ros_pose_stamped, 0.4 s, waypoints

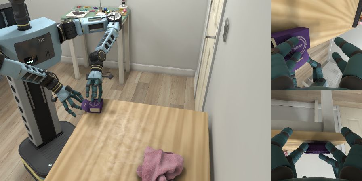R 388 33 9, 54 40 -74, -60 80 -1, 96, tips 19 -56 131, 19 56 131, -19 28 131, -19 -27 131. L 461 76 79, 49 -62 -61, 34 -51 79, 70, tips 19 43 131, 19 -44 131, -19 -43 132, -19 43 132. Base. Camera 1266 -487 815, -55 60 -59, 74 68 0
right_pose: {position: {x: 0.3877, y: 0.0326, z: 0.0089}, orientation: {x: -0.296, y: 0.884, z: 0.111, w: 0.343}}
right_gripper: {position: 0.0958}
right_thumb: {thumb_x: 0.0191, thumb_y: -0.0561, thumb_z: 0.1310}
right_index: {index_x: 0.0186, index_y: 0.0558, index_z: 0.1314}
right_middle: {middle_x: -0.0186, middle_y: 0.0276, middle_z: 0.1314}
right_ring: {ring_x: -0.0186, ring_y: -0.0270, ring_z: 0.1314}
left_pose: {position: {x: 0.4609, y: 0.0765, z: 0.0790}, orientation: {x: 0.855, y: 0.276, z: 0.155, w: 0.410}}
left_gripper: {position: 0.0703}
left_thumb: {thumb_x: 0.0186, thumb_y: 0.0426, thumb_z: 0.1313}
left_index: {index_x: 0.0186, index_y: -0.0439, index_z: 0.1309}
left_middle: {middle_x: -0.0186, middle_y: -0.0434, middle_z: 0.1316}
left_ring: {ring_x: -0.0186, ring_y: 0.0426, ring_z: 0.1315}
base: {forward: 0.0000, left: 0.0000, turn_left: 0.000}

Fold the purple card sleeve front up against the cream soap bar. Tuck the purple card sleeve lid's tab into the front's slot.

right_pose: {position: {x: 0.3977, y: 0.0420, z: 0.0241}, orientation: {x: -0.301, y: 0.900, z: 0.099, w: 0.299}}
right_gripper: {position: 0.0957}
right_index: {index_x: 0.0186, index_y: 0.0559, index_z: 0.1315}
right_middle: {middle_x: -0.0186, middle_y: 0.0275, middle_z: 0.1314}
right_ring: {ring_x: -0.0186, ring_y: -0.0269, ring_z: 0.1315}
left_pose: {position: {x: 0.4625, y: 0.0774, z: 0.0786}, orientation: {x: 0.851, y: 0.285, z: 0.136, w: 0.418}}
left_gripper: {position: 0.0818}
left_thumb: {thumb_x: 0.0186, thumb_y: 0.0427, thumb_z: 0.1313}
left_index: {index_x: 0.0186, index_y: -0.0549, index_z: 0.1299}
left_middle: {middle_x: -0.0186, middle_y: -0.0434, middle_z: 0.1306}
left_ring: {ring_x: -0.0186, ring_y: 0.0430, ring_z: 0.1315}
